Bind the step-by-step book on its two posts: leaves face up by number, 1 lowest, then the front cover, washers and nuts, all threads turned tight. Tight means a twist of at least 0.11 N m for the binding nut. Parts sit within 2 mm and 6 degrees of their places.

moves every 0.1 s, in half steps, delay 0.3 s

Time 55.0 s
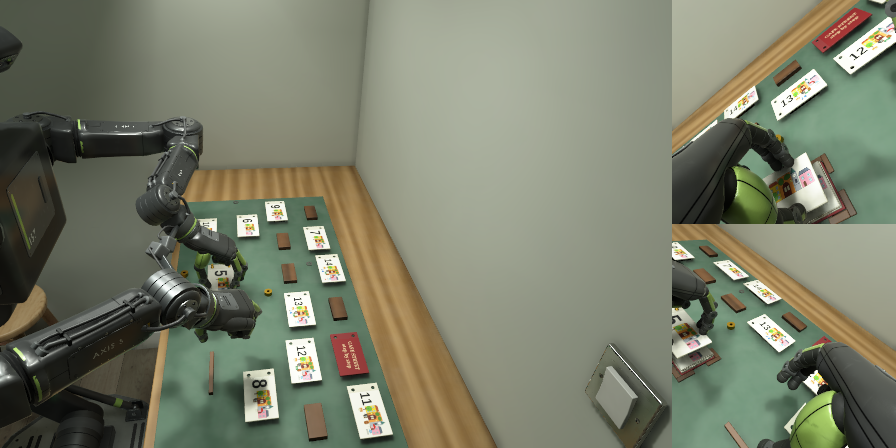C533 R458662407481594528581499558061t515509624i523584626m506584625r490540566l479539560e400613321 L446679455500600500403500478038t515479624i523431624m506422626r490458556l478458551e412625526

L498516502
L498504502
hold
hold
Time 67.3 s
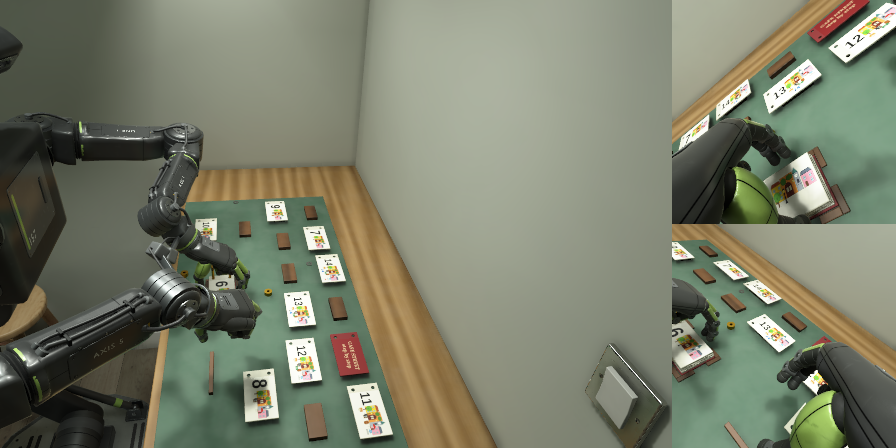C533 R458662407481594528581499558061t515509624i523584626m506584625r490540566l479539560e400613321 L445683455500600500403500478060t515491624i523416625m506416625r490460566l478460558e412627526

L526444535
L546468559
L560488575l501500500
L565496580500502500500
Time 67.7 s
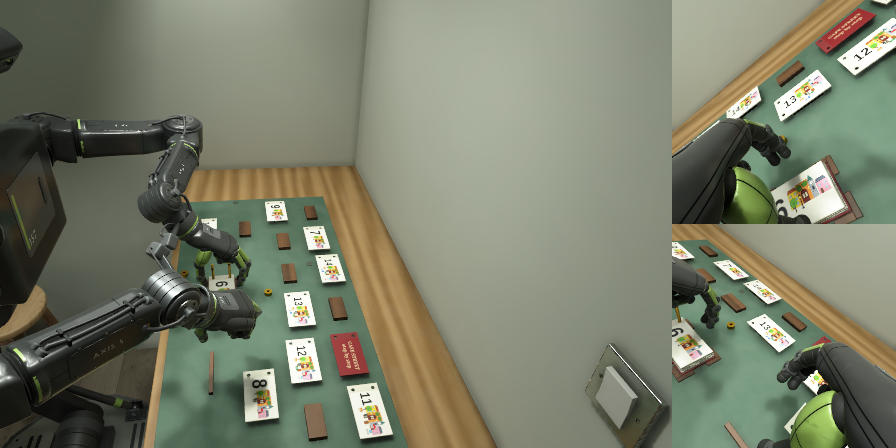C533 R458662407481594528581499558061t515509624i523584626m506584625r490540566l479539560e400613321 L447672458501600500403501478060t515491624i523416625m506416625r490460566l478461559e411620530

L562498578
L562498576500502500500e477494536
L562498578
L562498578
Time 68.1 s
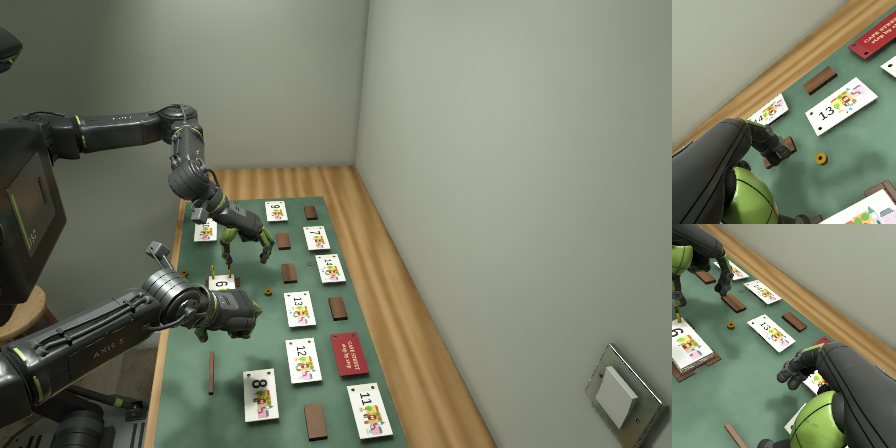C533 R458662407481594528581499558061t515509624i523584626m506584625r490540566l479539560e400613321 L461670474500600500402500478060t515491624i523416625m506416625r490460566l479461559e405619540

L562498578
L562498578500502498500
L562500578
L563500580
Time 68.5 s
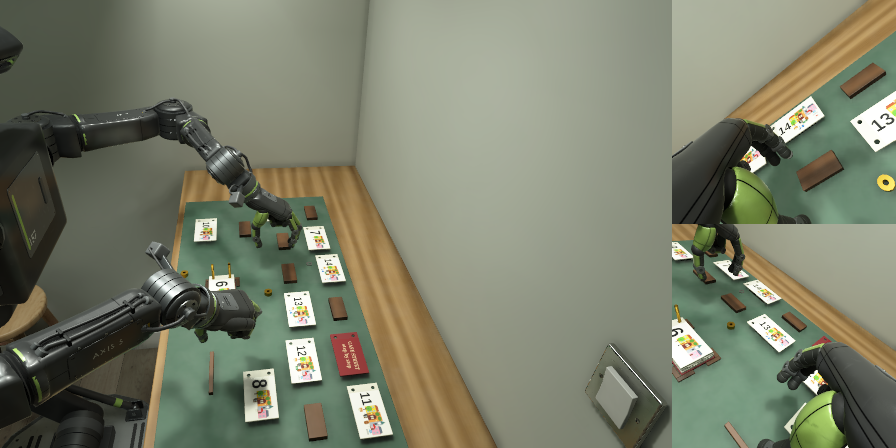C533 R458662407481594528581499558061t515509624i523584626m506584625r490540566l479539560e400613321 L475670491499600500402499479060t515491624i523416625m506416625r490460566l479461559e402619545

L557506571500500500500e508500490
L546520557
L534532542
L520540526
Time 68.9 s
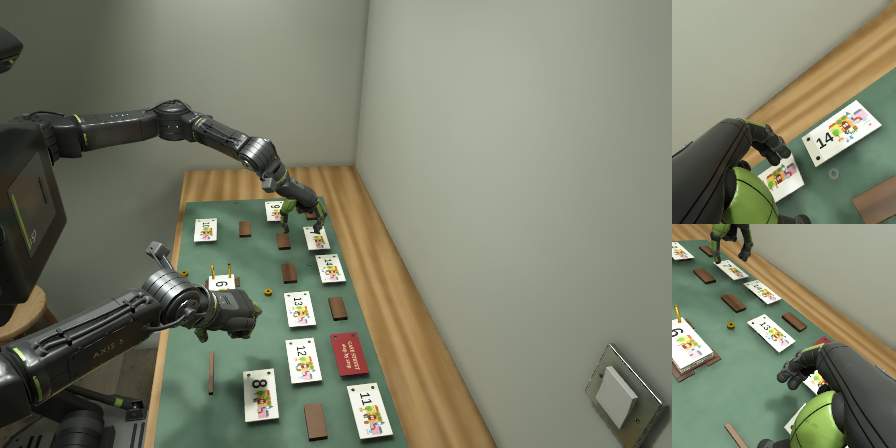C533 R458662407481594528581499558061t515509624i523584626m506584625r490540566l479539560e400613321 L491671510499600500402499480060t515491624i523416625m506416625r490460566l479461559e402620545

L509540514
L502536508
L498528502
hold
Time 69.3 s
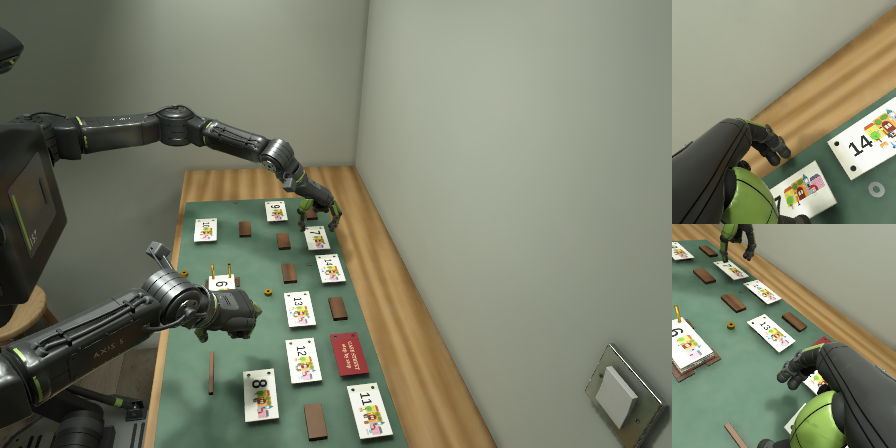C533 R458662407481594528581499558061t515509624i523584626m506584625r490540566l479539560e400613321 L497678516499600500402499480060t515491624i523416625m506416625r490460566l479461559e403624543

hold
hold
hold
L497506503
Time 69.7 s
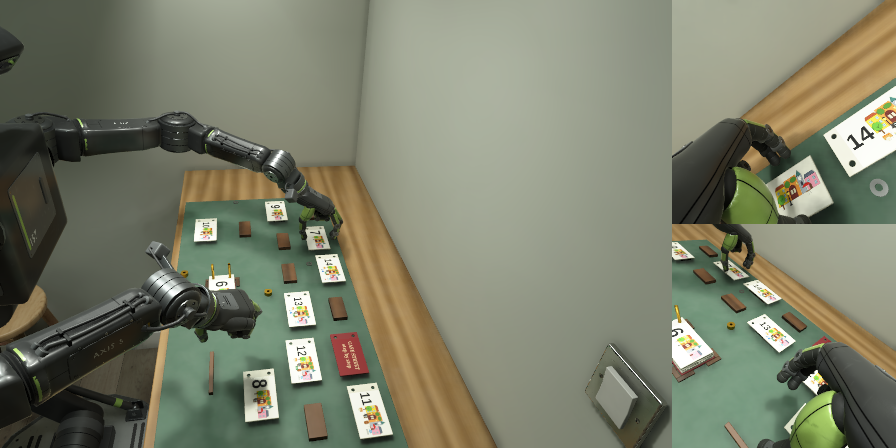C533 R458662407481594528581499558061t515509624i523584626m506584625r490540566l479539560e400613321 L497683516499600500402499480060t515491624i523416625m506416625r490460566l479461559e403626542

L497512503
L498514502
L498512500
hold
hold
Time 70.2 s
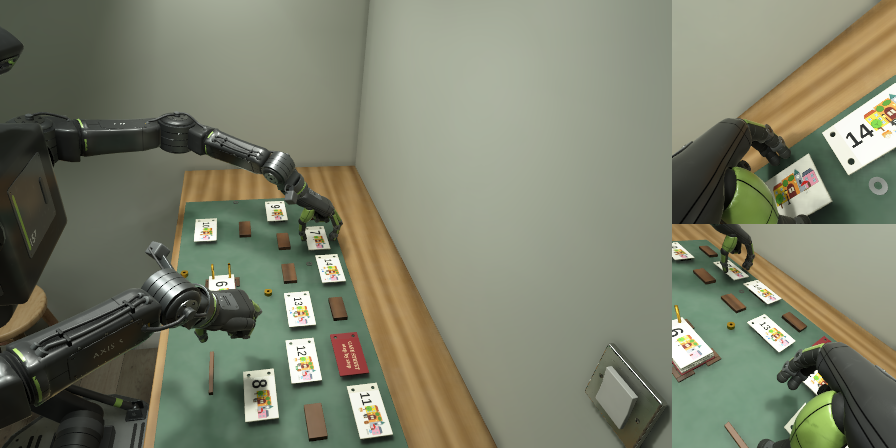C533 R458662407481594528581499558061t515509624i523584626m506584625r490540566l479539560e400613321 L497685517499600500402499480060t515491624i523416625m506416625r490460566l479461559e403628542

L498498500
hold
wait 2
Lt500487500i500512500m500512500
hold
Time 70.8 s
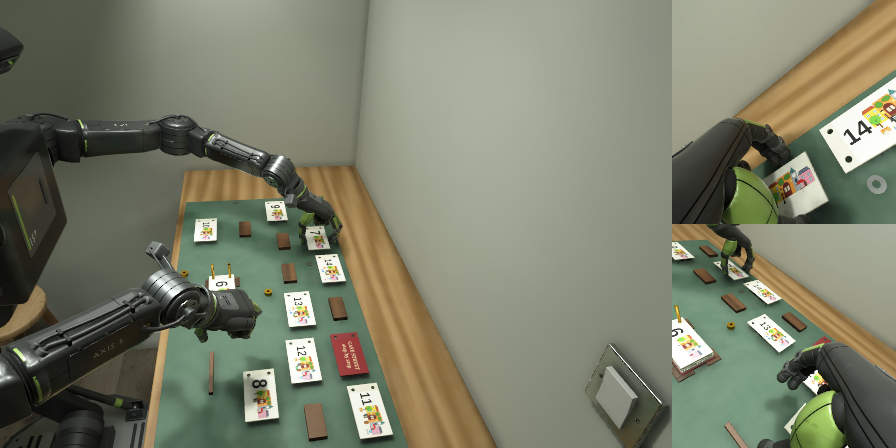C533 R458662407481594528581499558061t515509624i523584626m506584625r490540566l479539560e400613321 L497687517499600500402499480060t515491624i523416625m506416625r490460566l479461559e403628542

Lt500493500i500507500m500507500
Lt500495499i500502500m500502499r500500499
Lt501492499i500501500m500503499r500500497l500500498
Lt501491499i500502500m500504499
Lt501490499i500503500m500505499r500500497l500500497
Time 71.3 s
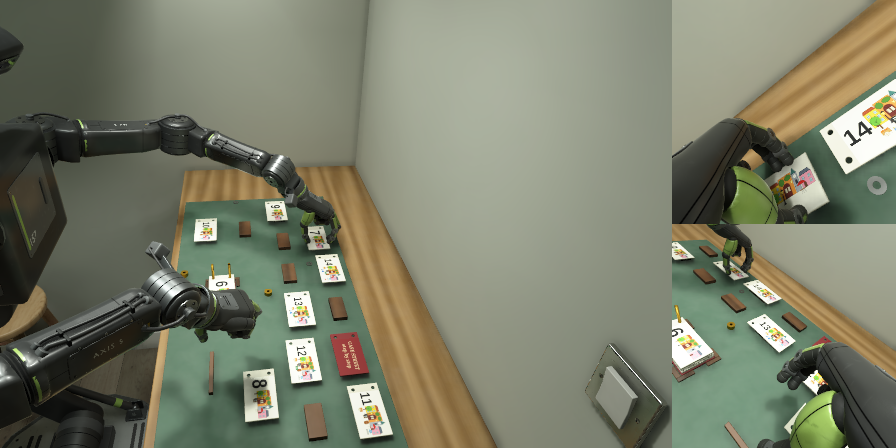C533 R458662407481594528581499558061t515509624i523584626m506584625r490540566l479539560e400613321 L497686516499600500402499480042t515482624i523426625m507424625r490460566l479461559e403628542

Lt501489498r500500497
Lt501488498i499504499m499506498r500500497l501499498
Lt501487497i499505499m499507498r500500497l501499498
L496492501t502486497r500500497l500499498
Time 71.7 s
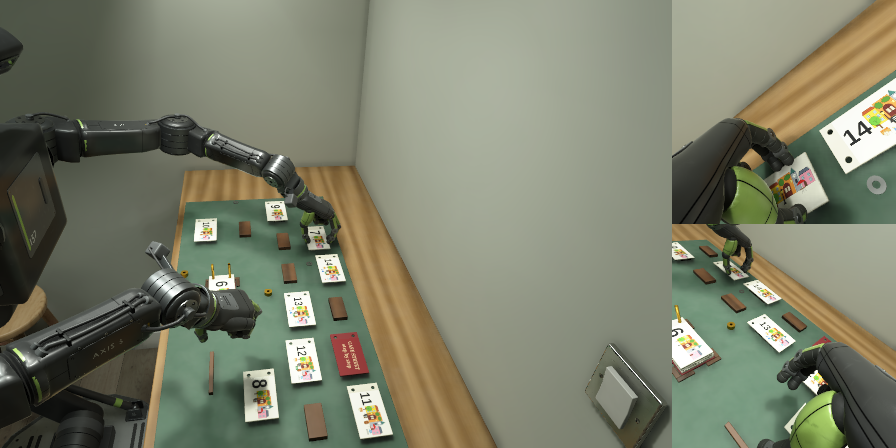C533 R458662407481594528581499558061t515509624i523584626m506584625r490540566l479539560e400613321 L497686516499600500402499480041t515481624i524426625m507423625r490460562l479461556e403628542

L496474501
L495450497r500499498l500500498
L487434489e496464509
L471434470m500508498r500499498l500499498
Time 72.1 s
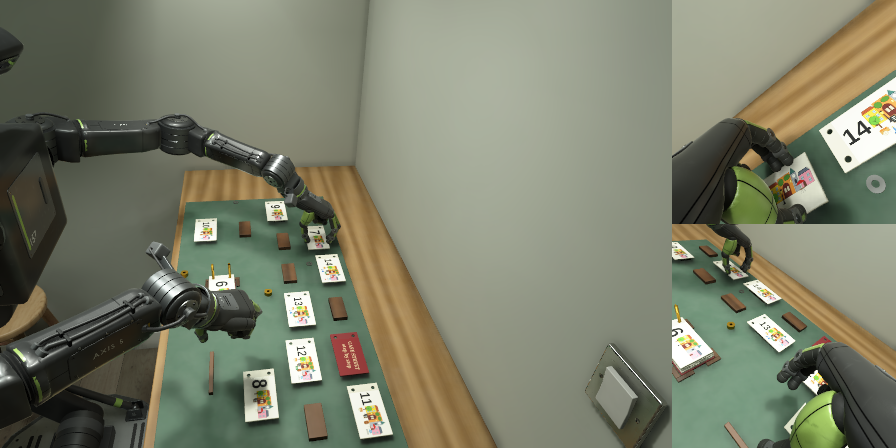C533 R458662407481594528581499558061t515509624i523584626m506584625r490540566l479539560e400613321 L497684516499600500402499480041t514481624i523426625m506423625r490460559l479459554e403627542

L454448451
L445470436
L437486428r499499499
L434496425500498500500
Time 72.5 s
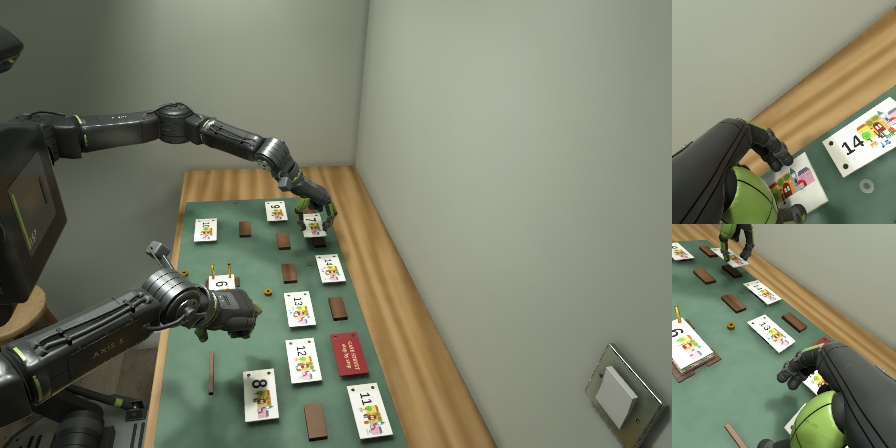C533 R458662407481594528581499558061t515509624i523584626m506584625r490540566l479539560e400613321 L491672510499600500402500480041t514481624i523426625m506423625r490459557l478459552e401621545

L436498426e507492492
L434500425r500498499l500500499
L434498425
L434498425
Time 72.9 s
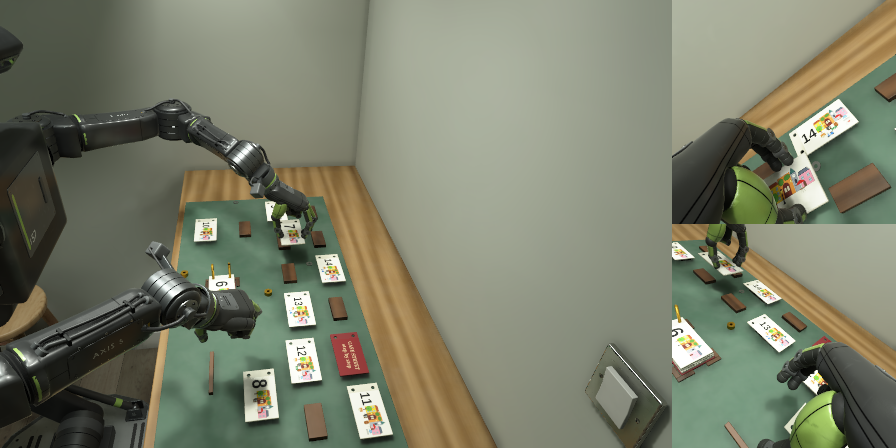C533 R458662407481594528581499558061t515509624i523584626m506584625r490540566l479539560e400613321 L478670493500600500402500479041t514481624i523426625m506423625r490458556l478458551e401619546

L436498426498498500500
L434500425e524498462
L434500426
L437498428500500500500
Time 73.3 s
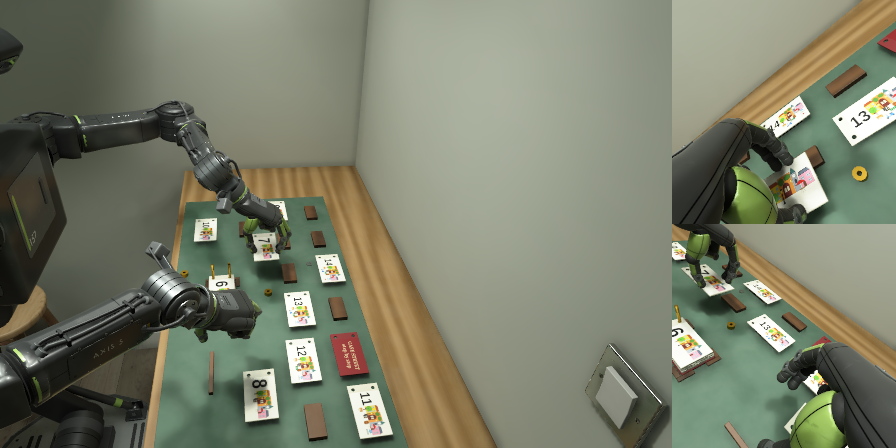C533 R458662407481594528581499558061t515509624i523584626m506584625r490540566l479539560e400613321 L463670476500600500402500478041t514481624i523426625m506423625r490457555l478458551e405620541

L440498433
L451502447
L468508466
L484508485
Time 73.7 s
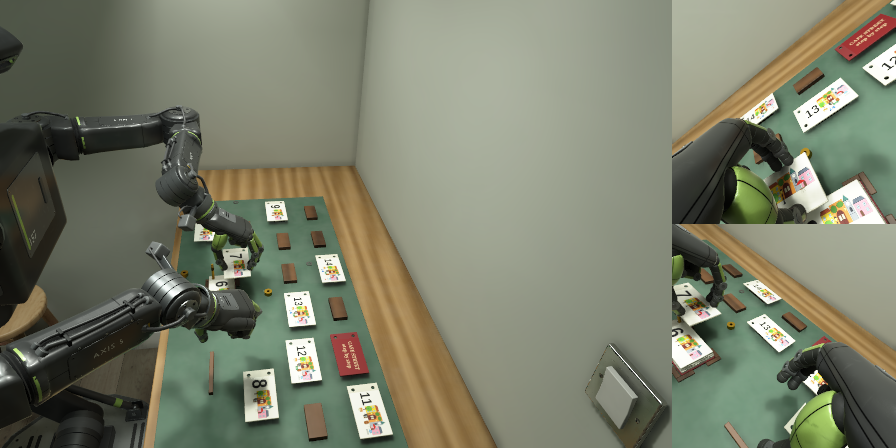C533 R458662407481594528581499558061t515509624i523584626m506584625r490540566l479539560e400613321 L450670460501600500402501478041t514481624i523426625m506423625r490457555l478458551e410620531

L493504495
L496500501500500500500
hold
hold
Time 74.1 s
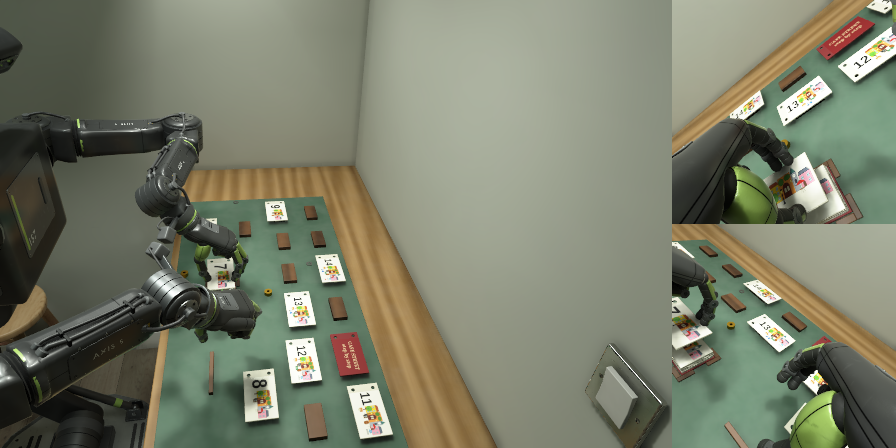C533 R458662407481594528581499558061t515509624i523584626m506584625r490540566l479539560e400613321 L446672455500600500402500478041t514481624i523426625m506423625r490457555l478458551e412621527

L498498500502502500500
L498500498502504500500
L498502498502504500500
L496502501
L497504503
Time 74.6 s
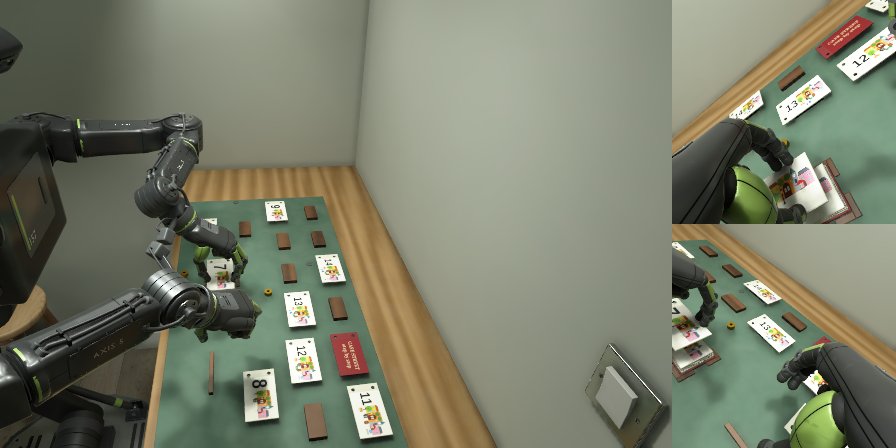C533 R458662407481594528581499558061t515509624i523584626m506584625r490540566l479539560e400613321 L446672455501600501402501479041t514481624i523426625m506423625r490457555l478458551e412621526

L498504502
L498502502
hold
hold
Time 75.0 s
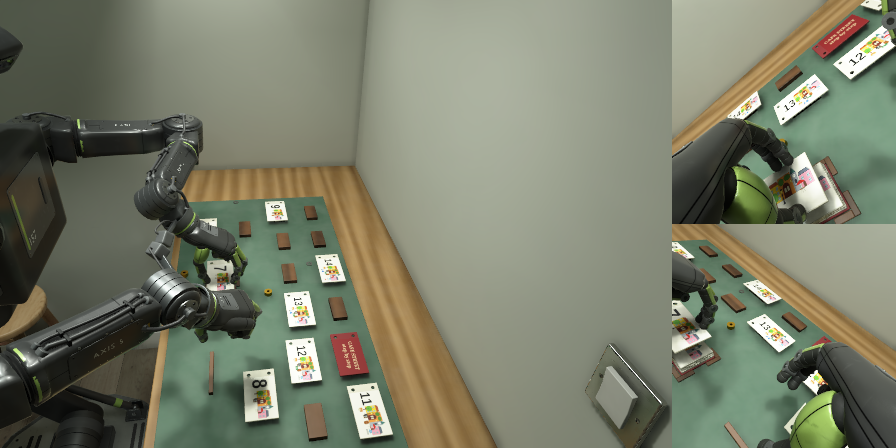C533 R458662407481594528581499558061t515509624i523584626m506584625r490540566l479539560e400613321 L446674455501600502402501480041t514481624i523426625m506423625r490457555l478458551e412622526

hold
L496510501e501502496
L496520501e501504496
L498526500
L498526502
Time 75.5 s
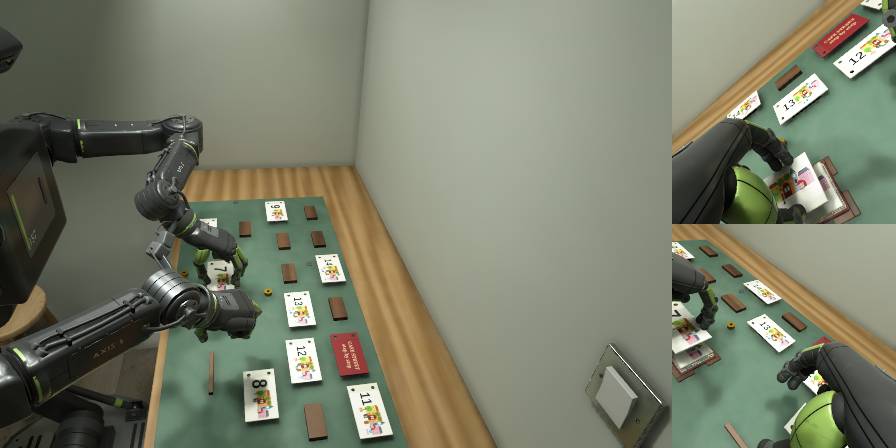C533 R458662407481594528581499558061t515509624i523584626m506584625r490540566l479539560e400613321 L445675455501600501402501480041t514481624i523426625m506423625r490457555l478458551e412622526

L498526502
L498522502
L496512501
hold
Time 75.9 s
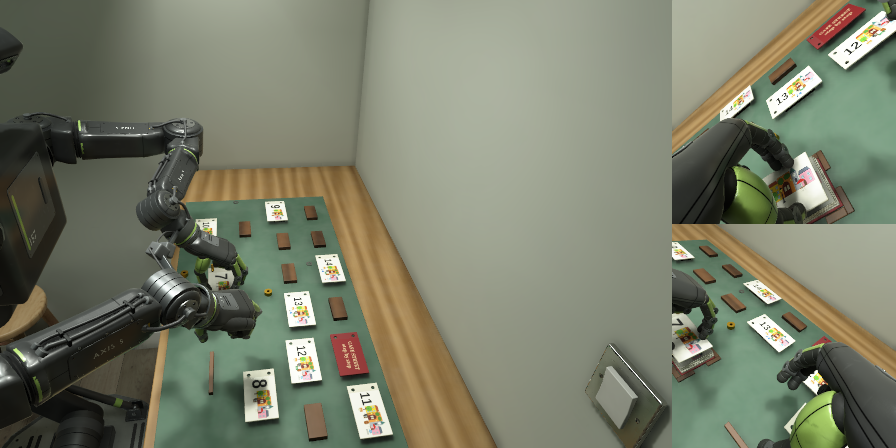C533 R458662407481594528581499558061t515509624i523584626m506584625r490540566l479539560e400613321 L445681455500600501402501480038t515479624i523430624m506422626r490457555l478458551e412625526

hold
hold
R505504495496504499500 Lt501490498i500499500m500508498r500501501l500500501
R512510489491512498500 L498494502t500499500i501494501m500503499r500502504
R520518481487518495500 L498478502t500508500i501488501m500497499r500502507l501502505
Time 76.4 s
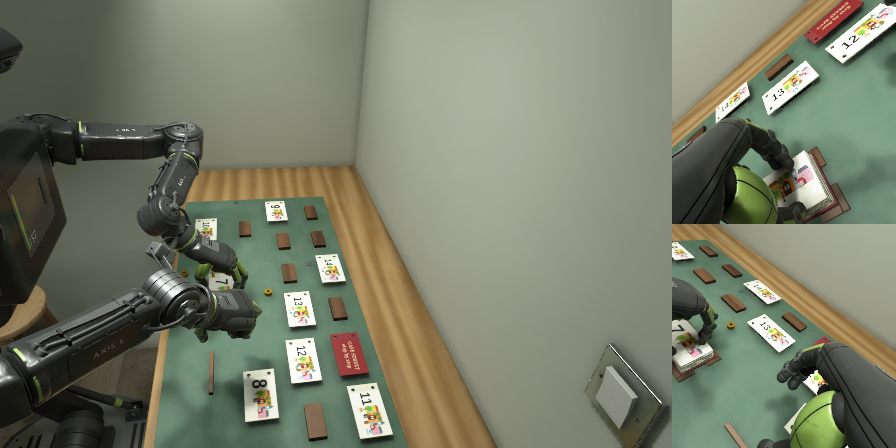C533 R458662407481594528581499558061t515509624i523584626m506584625r490540566l479539560e400613321 L445683455501600501402501480038t515479624i523431624m506421626r490457555l478458551e412626526

R529524475482522492500 L499458504t500512501i501487501m500494500r500502508l501502508
R535528472479526490500 L496442519498502500500i500491500r500501503
R535530472479528490500 L491440541496506501500t500506500r500500502
R535530472479528488500 L486460575494514501500m500499500r500500502e456472586
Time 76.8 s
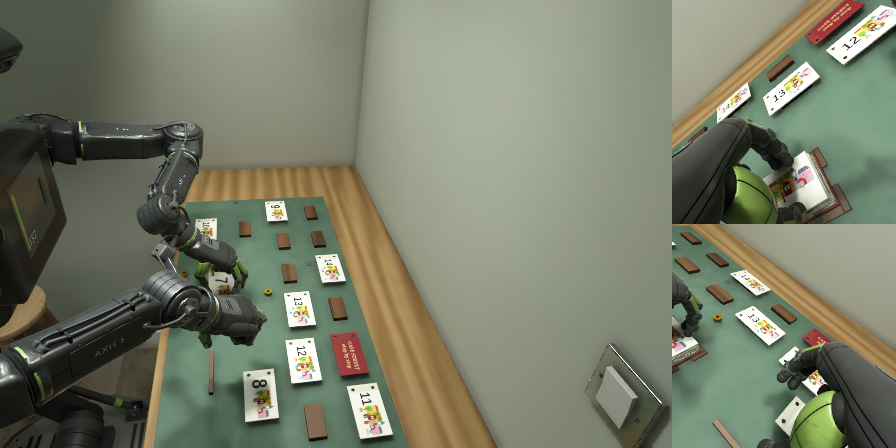C533 R463666403486596522587501549061t515509624i523584626m506584625r490540566l479539560e401613322 L445680455501600501402501480046t515483624i524422625m506421625r490459561l478460554e412624526

R533530472479528488500 L483484600492520500500
R526526480482524492500 L481496609490522500500r500500502
R519526485484518493500 L481498609488522501500
R512530489491510496500 L481498609488522503500e380500598
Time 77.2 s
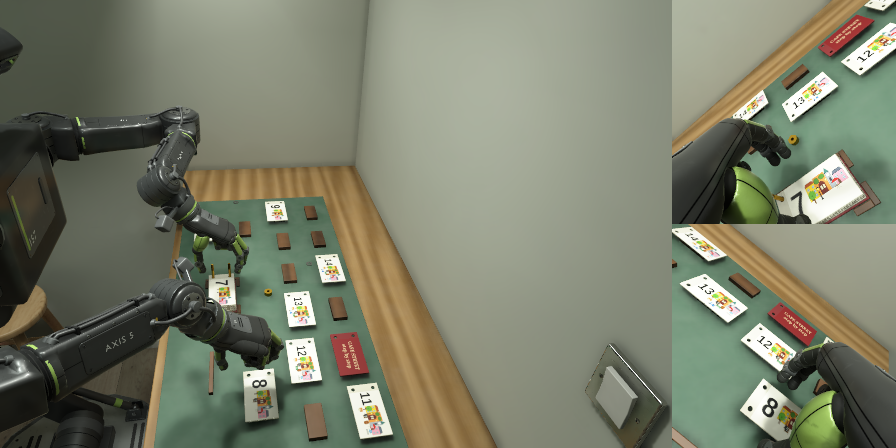C533 R471673396496600509596501530061t515509624i523584626m506584625r490540566l479539560e405613324 L443670467500600498401500488060t515491624i523416625m506416626r490460565l478460559e402619545

R507530492 L482498611490522502500e375492583
R502518498 L481498609490522500500
L482498611490522500500
L483498608490520500500
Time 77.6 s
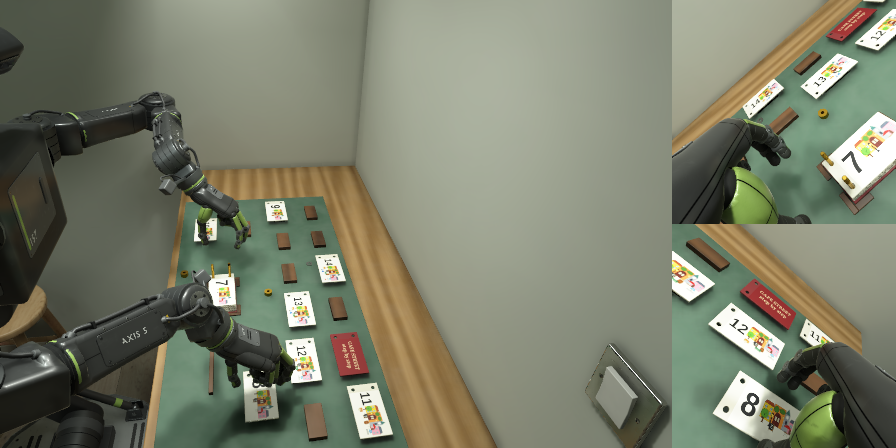C533 R476681392501600500598499518061t515509624i523584626m506584625r490540566l479539560e408615327 L439670493498599489400498507060t515491624i523416625m506416626r490460566l478460559e376620567

L485498598492520500500
L488500576494516501500
L491498551496510501500
L495498524498506500500
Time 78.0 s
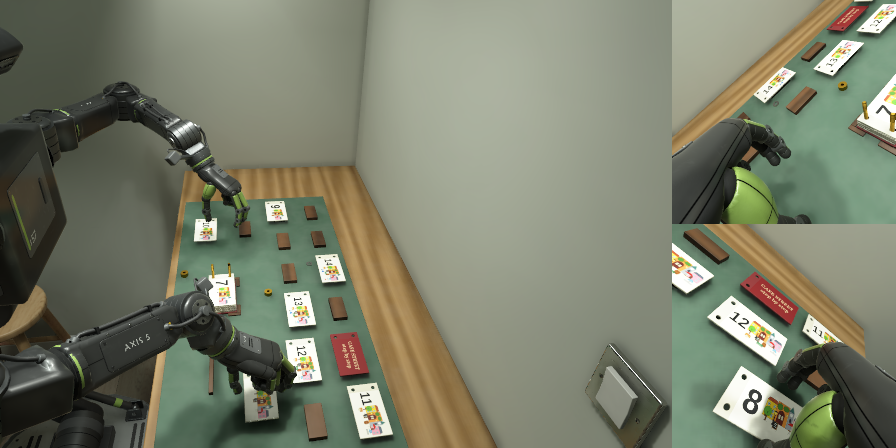C533 R476682392501600500598499518061t515509624i523584626m506584625r490540566l479539560e408615327 L436670514495598482402499521060t515491624i523416625m506415626r490460566l478460559e352620575

R498498498 L497498507
hold
hold
hold
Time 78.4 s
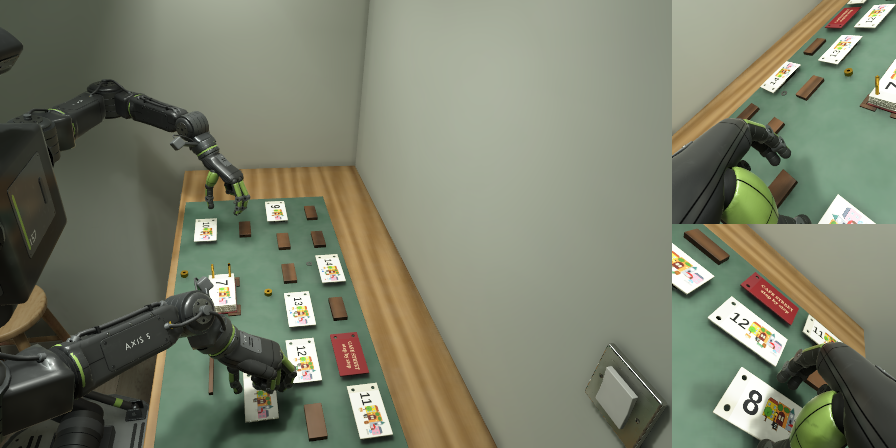C533 R476682393501600500598499518061t515509624i523584626m506584625r490540566l479539560e408615327 L434670523493598479404499528060t515491624i523416625m506415626r490460566l478460559e347620576

hold
L497500497
R500496498
hold
hold
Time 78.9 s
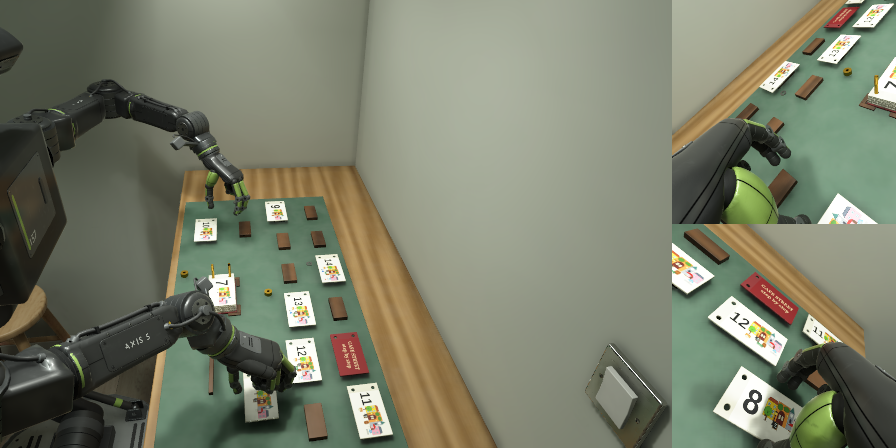C533 R476682392501600500598499518061t515509624i523584626m506584625r490540566l479539560e408615327 L434670523493598480404499527060t515491624i523416625m506415626r490460566l478460559e347620576

hold
R498506498
R498514498
R498516498
R498512500
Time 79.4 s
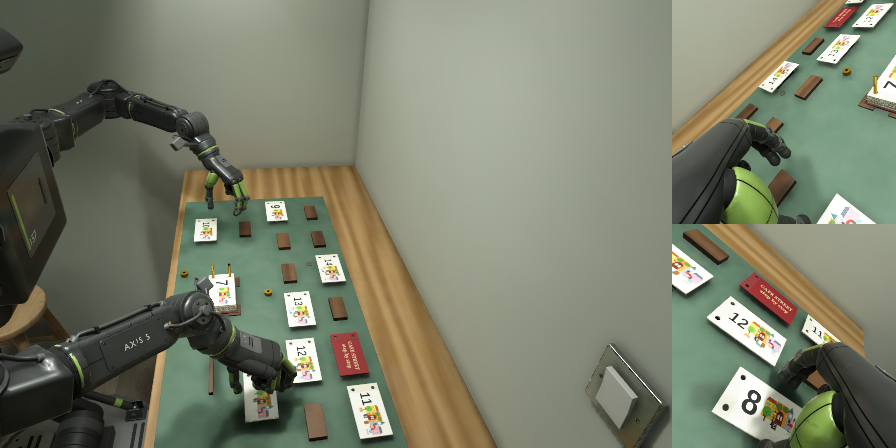C533 R476682392501600500598499518061t515509624i523584626m506584625r490540566l479539560e408615327 L434670523493598480404499527060t515491624i523416625m506415626r490460566l478460559e348620576

R498506500
hold
hold
Rt500506500i500494500m500494500
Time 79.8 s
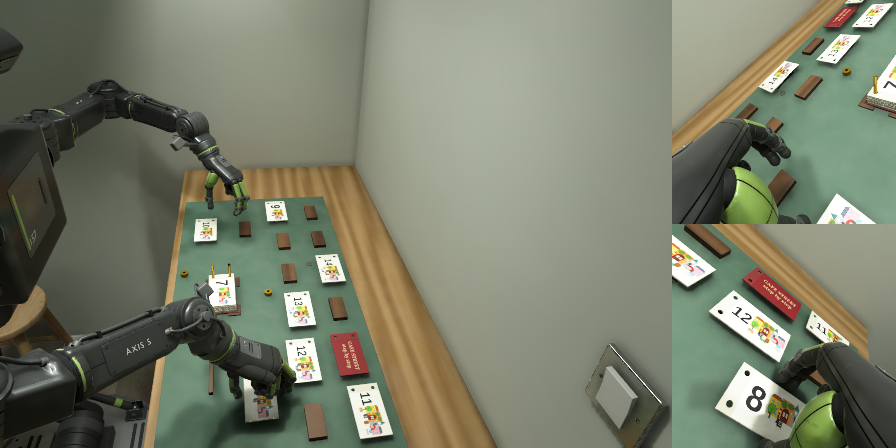C533 R476685392501600500598499518061t515509624i523584626m506584625r490540566l479539560e409616327 L434670523493598480404499527060t515491624i523416625m506415626r490460566l478460559e348620576

Rt500512500i500488500m500488500
Rt500512500i500488500m500488500
Rt501500500i500501500m500500499
Rt501503500i500502500m500500499r500500498l500500499
Rt501505499i500501499m500499499r500500497l500500497
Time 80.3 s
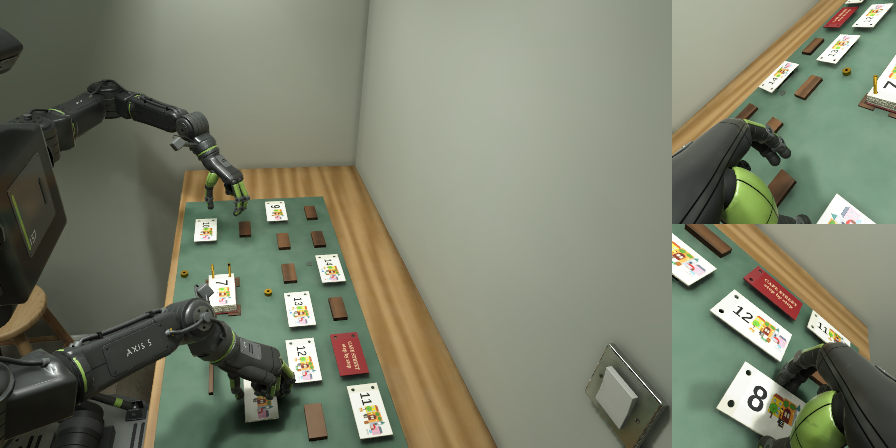C533 R476685392501600500598499518046t515516624i524576626m506577626r490540566l479539560e409616327 L434670523493598480404499527060t515491624i523416625m506415626r490460566l478460559e348620576

Rt501511498i500493499m500493499
Rt501511498r500500497l501500497
Rt501512498i500494499m500492498r500500497
Rt501513498m499492498r500500497l501501498
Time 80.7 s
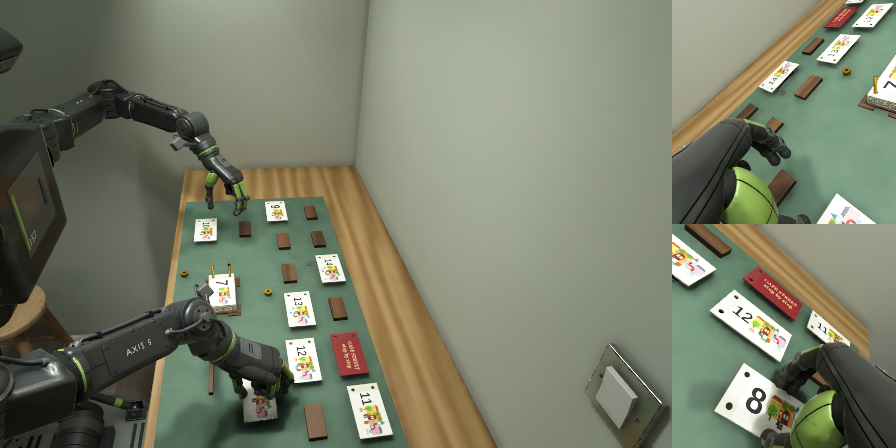C533 R476685392501600500598499518043t515519624i523575625m507577625r490540564l479539558e409616327 L434670523493598480404499527060t515491624i523416625m506415626r490460566l478460559e348620576

R500496498t501514498i499494499m499491498r500500497l500500498
R498480500t501515497i499493499l500500498e500486502
R498458502r500501497l500500498
R493440514
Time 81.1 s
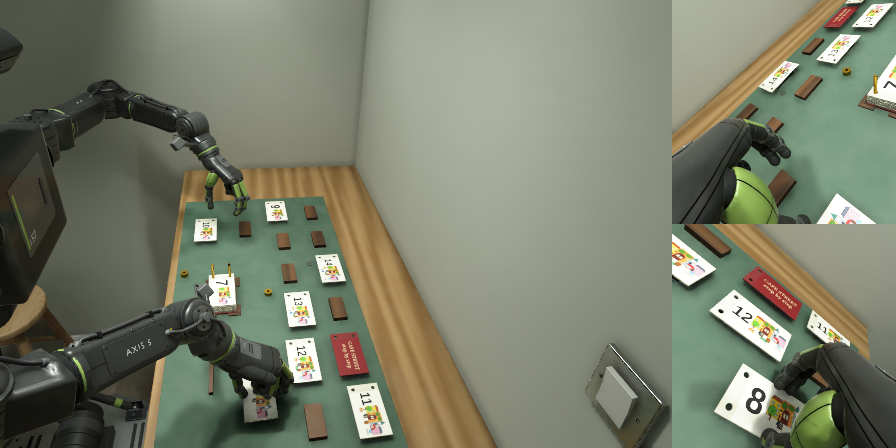C533 R476685392501600500598499518042t515518624i524574625m507576625r490540561l479539555e409616327 L434670523493598480404499527060t515491624i523416625m506416626r490460566l478460559e348620576

R484432528
R473444555r499501498l500501499
R464462580
R459482591e550480548
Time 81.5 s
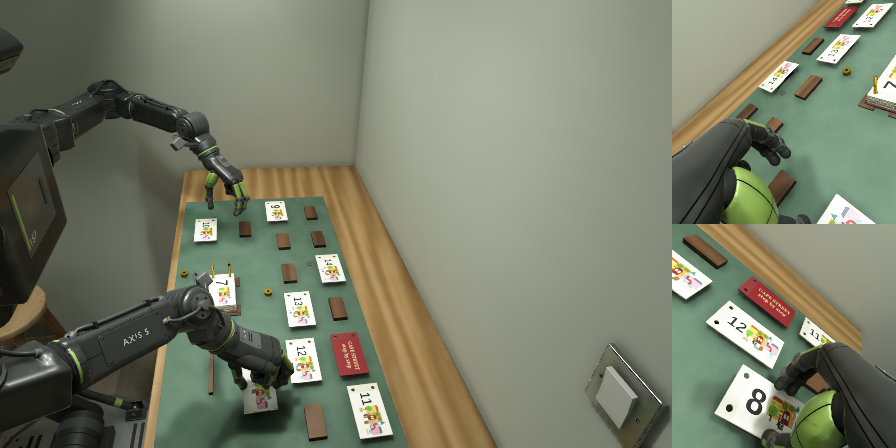C533 R474674395501600500598499518041t514518624i523573625m506576625r490541558l479539553e408612327 L434670523493598480404499527060t515491624i523416625m506415626r490460566l478460559e348620576

R455494594500502500500r500501499l500501499e557484561
R455498594e556486569
R455500594
R453500594
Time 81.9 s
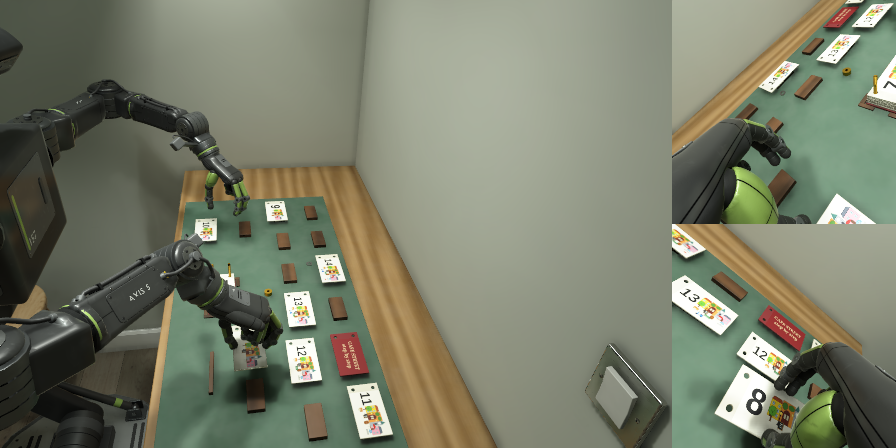C533 R467669412501600500598499518041t514518624i523573625m506576625r490542557l478540552e419608337 L434670523493598480404499527060t515491624i523416625m506415626r490460566l478460559e348619576

R455498594
R455498594e544492599
R457498592e537492600
R458498589e529496602
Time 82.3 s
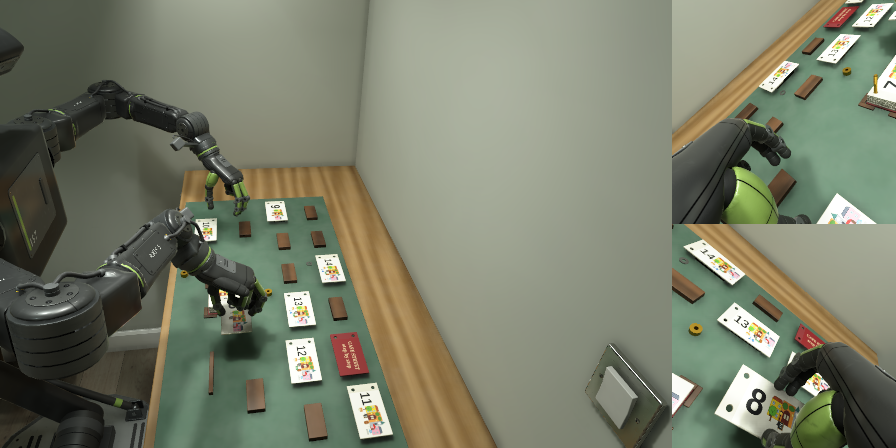C533 R458669433501600500598499517041t514518624i523573625m506576625r490542556l478541551e430607356 L434670523493598480404499527060t515491624i523416625m506415626r490460566l478460559e347620576

R461500580e520502592
R472504557e512506565
R484510530e506510538
R492506512502500500500e502504520
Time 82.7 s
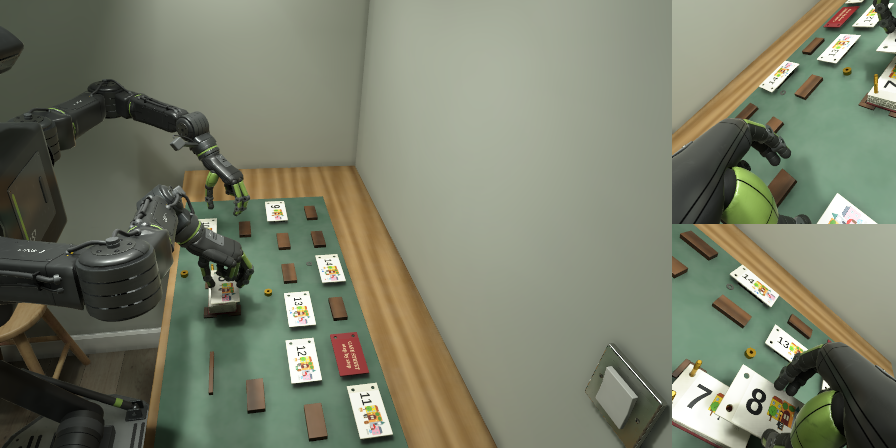C533 R449669454501600500598499517041t514518624i523573625m506576625r490542556l478541551e437606377 L434670523493598480404499527060t515491624i523416625m506415626r490460566l478460559e348620576

Re500500508
hold
hold
hold
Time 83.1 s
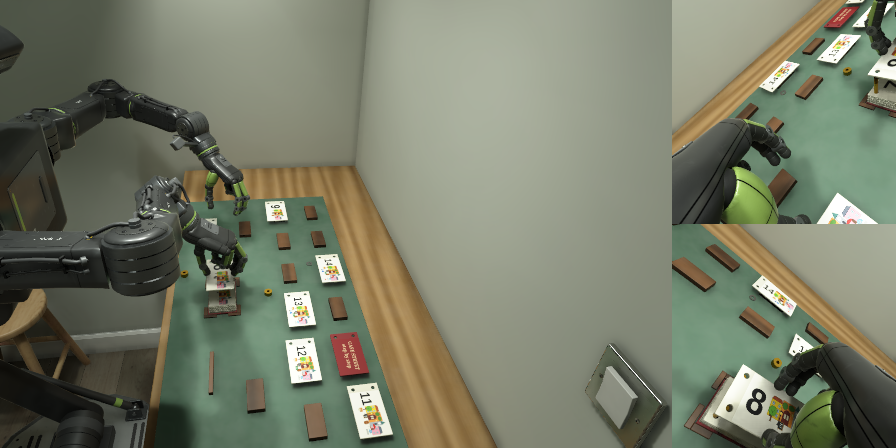C533 R446671461501600501599499517041t514518624i523573625m506576625r490542556l478541551e438607383 L434670523493598480404499527060t515491624i523416625m506415626r490460566l478460559e348619576

hold
R499498496
R499500494
hold
hold
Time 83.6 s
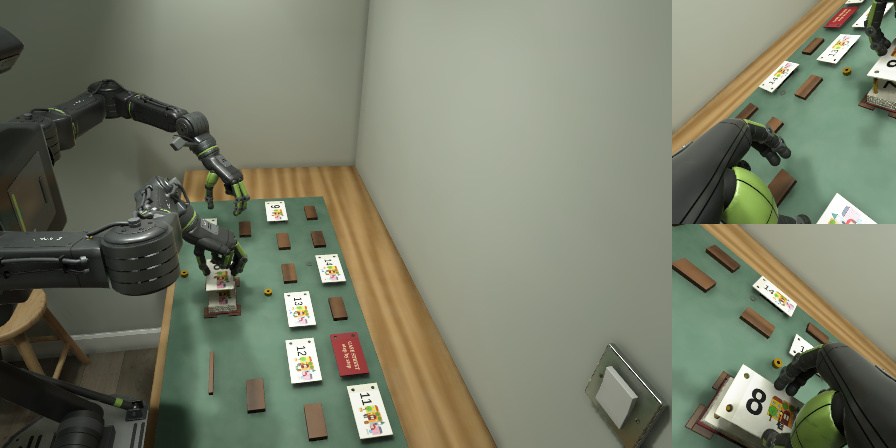C533 R446671461501600501598499517041t514518624i523573625m506576625r490542556l478541551e438607382 L434670523493598480404499527060t515491624i523416625m506416626r490460566l478460559e348620576

hold
R500498500500502498500
R500500502498504498500
hold
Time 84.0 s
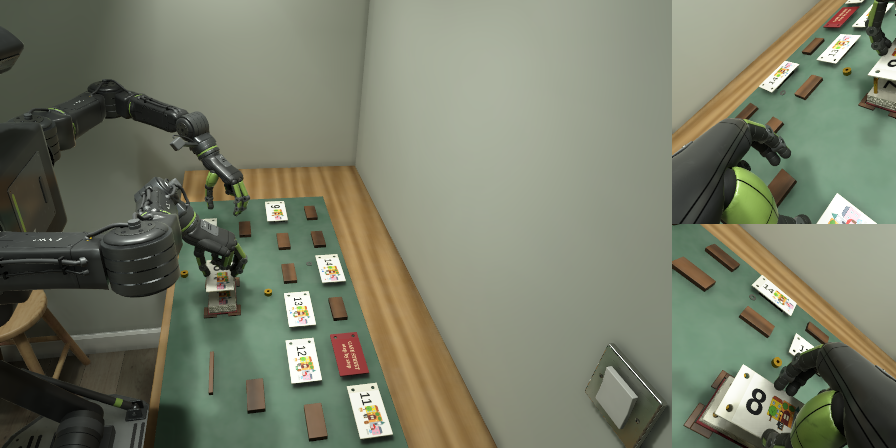C533 R446671460501600501599499517041t514518624i523573625m506576625r490542556l478541551e438607382 L434670523493598480404499527060t515491624i523416625m506415626r490460566l478460559e348620576

R500502498
R497504497
R497504497
hold
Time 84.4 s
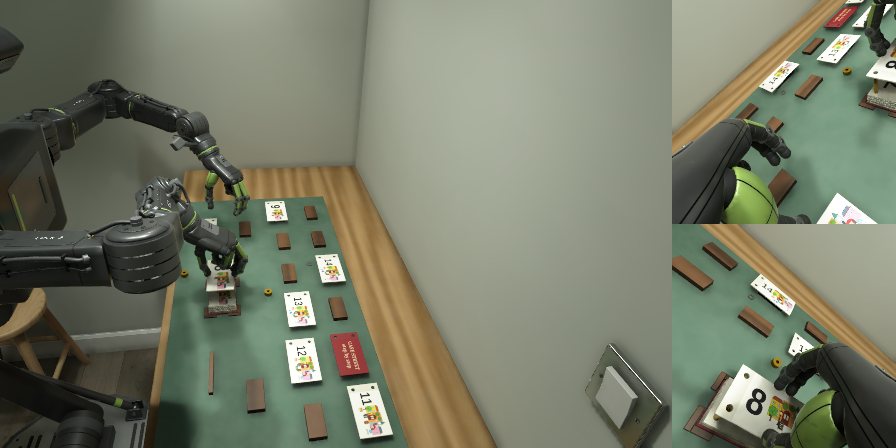C533 R446672461501600500599499516041t514518624i523573625m506576625r490542556l478541551e438607384 L434670523493598480404499527060t515491624i523416625m506415626r490460566l478460559e348620576

hold
hold
R500508498
R500518498
R498524498
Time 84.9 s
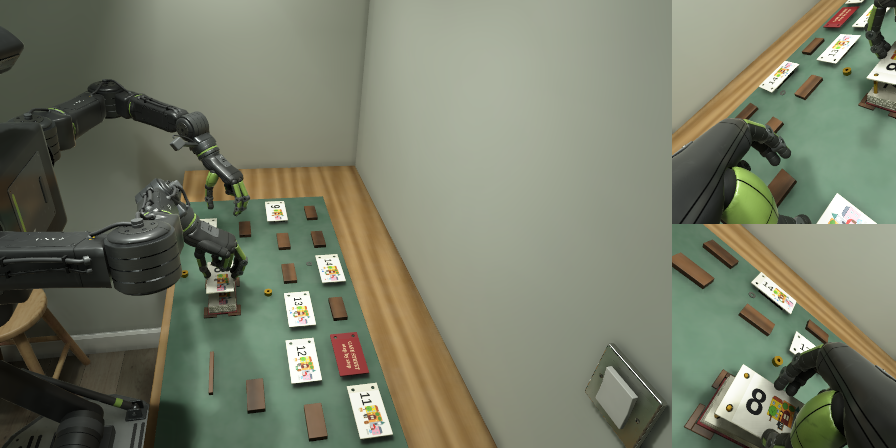C533 R446673461501600500599499516041t514518624i523573625m506576625r490542556l478541551e438608384 L434670523493598480404499527060t515491624i523416625m506415626r490460566l478460559e348620576

R498526498
R498524498
R498520498
R498512498
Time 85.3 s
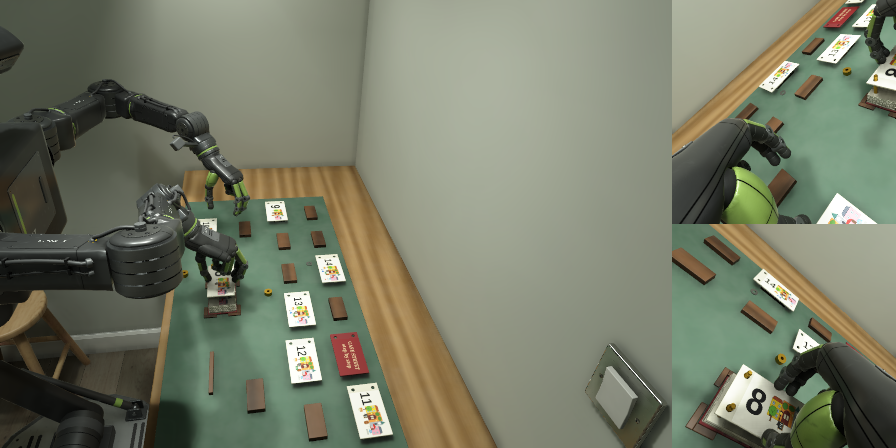C533 R446677461501600500599499516041t514518624i523573625m506576625r490542556l478541551e438611384 L434670523493598480404499527060t515491624i523416625m506415626r490460566l478460559e348620576

hold
R500498498
hold
Ri500494499r500501500 L500498500
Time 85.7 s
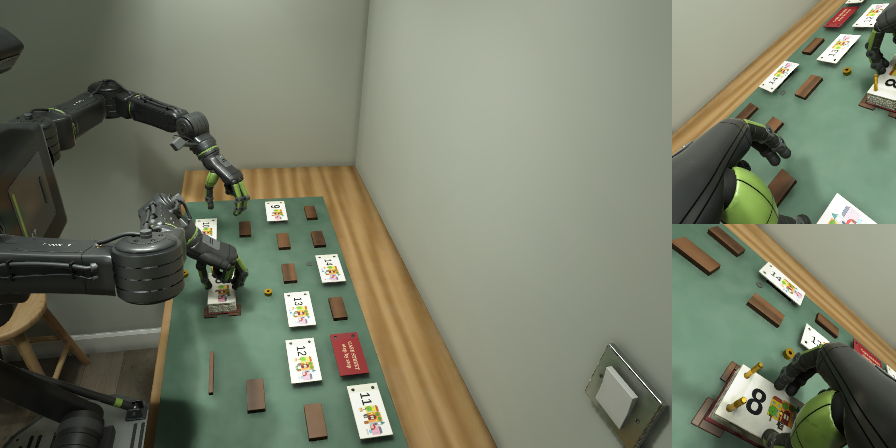C533 R446681461501600500599499516041t514519624i523573625m506576625r490542556l478541551e438613385 L434670523493598480404499527060t515491624i523416625m506415626r490460566l478460559e348620576

Rt502510499i500498500m500495499r500500502l500499501 L512502508504494499500
R499496496t501499500i500505500m500503500r500498506l501498505 L527506519506488499500
R500482490t501492500i500510500m500508500r500498505 L542510534508482500500
R504470481502498500500t501489500i500510500m500508500r500499507 L557514547512474499500
R509470459507490503500t500491500l500500502e490480437 L567516551514470499500e545498490
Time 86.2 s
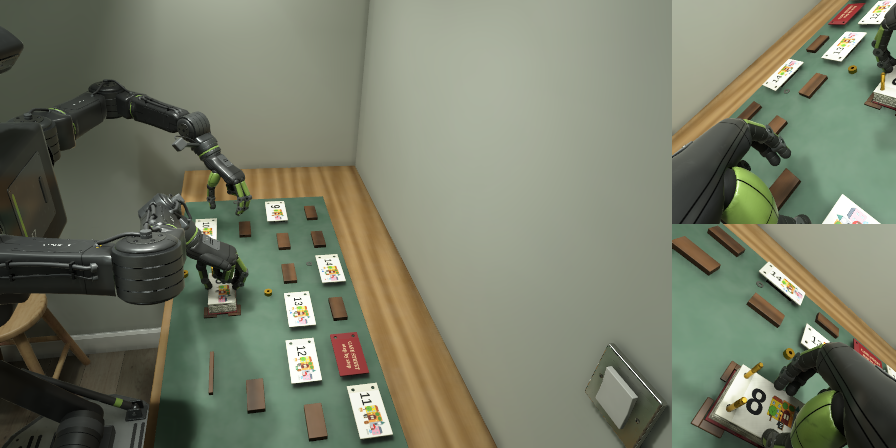C533 R446681461501600500599499516042t514519624i524574625m506577626r490542558l478540553e438613385 L437671525495598481403499523060t515491624i523416625m506415626r490460566l478460559e349620576

R514474433511484506500t500497500r500500504l500500502e480484392 L569516554514470499500e553496490
R518474414516478507500e461490363 L571514554516470498500
R520474405518476506500l500500502 L569516550516470498500
R521470403518476508500 L557516543514474497500
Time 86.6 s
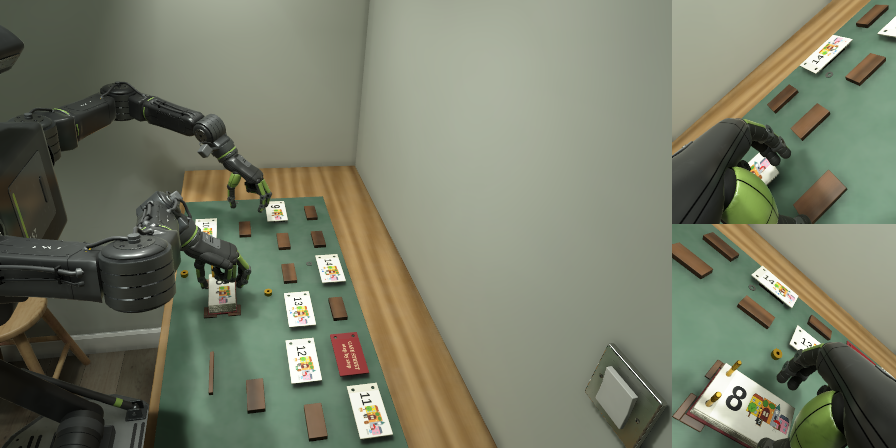C533 R448675452499600504598500522060t515509624i524584625m507584625r490541565l478539557e436609370 L452675538497599490400497502060t515491624i523416625m506415626r490460566l478460559e359620574

R521472403516478509500l500500502 L540520534510480498500
R521472403516478509500 L523524520506488499500
R522472405516476507500 L510526510
R521474409515478505500 L503516503
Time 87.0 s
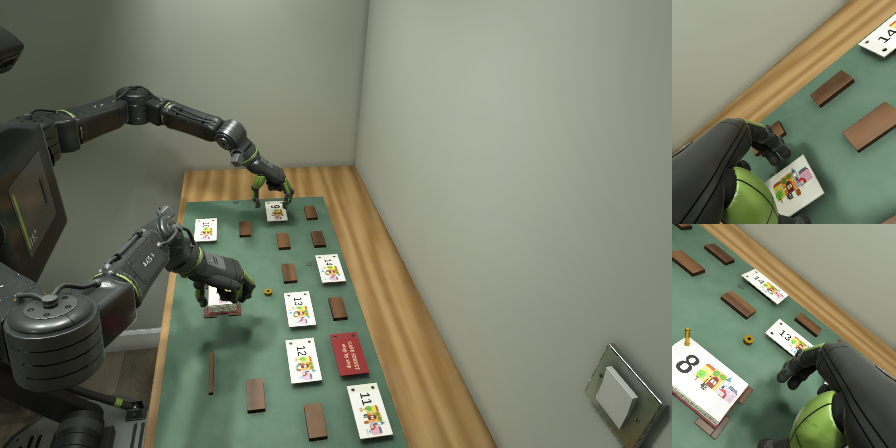C533 R453669432492598516592501539060t515510624i524584625m507585625r490541566l478539559e421610339 L464680547499600499401499483060t515491624i523416625m506415626r490460566l478460559e369621570

R519476420513480505500l501500500
R515482437511484506500
R509488457507488505500
R502494481502494502500
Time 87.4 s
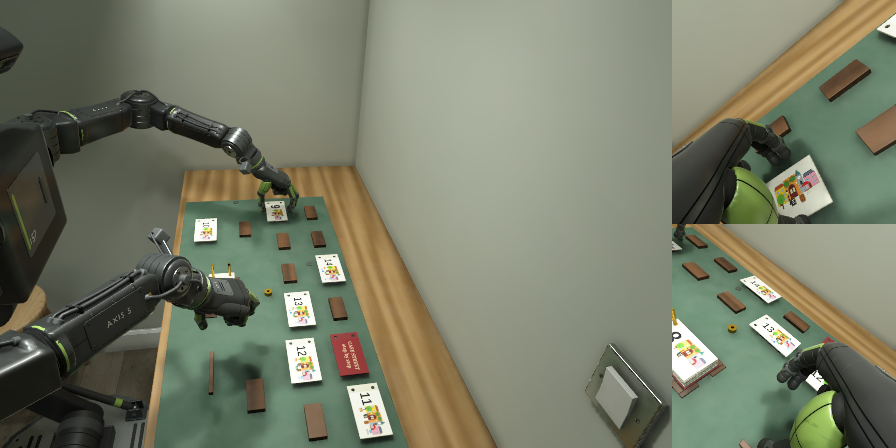C533 R457664413484595526584499554060t515510624i524584625m507585625r490541566l478539560e403613323 L466683549499600500402499481060t515491624i523416625m506415626r490460566l478460559e371623569

hold
R498498500
hold
hold
